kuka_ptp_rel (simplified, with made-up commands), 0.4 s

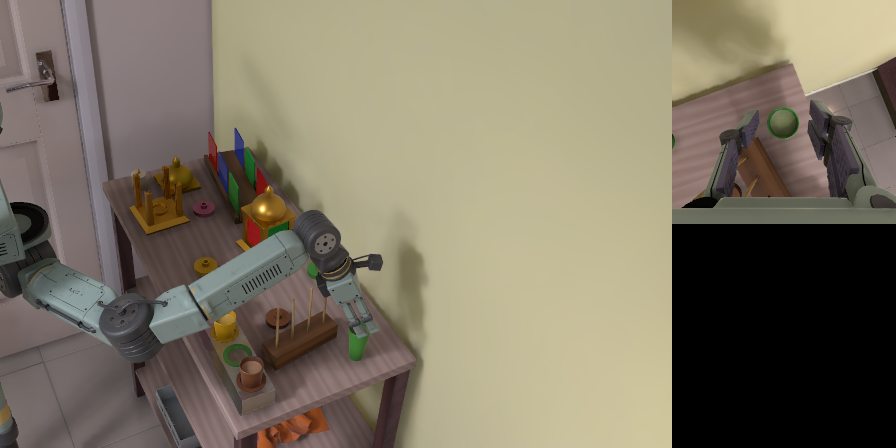R joints 74 101 -72 72 -94 86 19, 790 -405 126, 41 -15 -90, -36 -93 0, 60. Torso joints 574. Base. Camera 117 -1295 1288, 42 64 -64, 87 -49 8

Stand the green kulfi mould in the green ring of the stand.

PTP_REL {A1 0.08, A2 -0.52, A3 -0.37, A4 0.46, A5 -0.35, A6 -0.47, A7 0.26}
